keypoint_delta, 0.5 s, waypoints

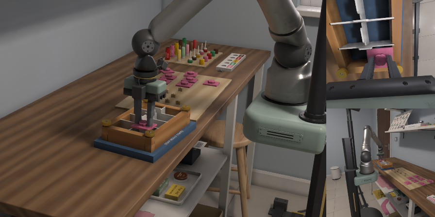R -34 546 1334, 0 100 0, 89 0 -46, 27. Base. Camera 639, 1 36 93, 100 -4 0

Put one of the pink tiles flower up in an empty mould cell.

R499526500525501488478501513
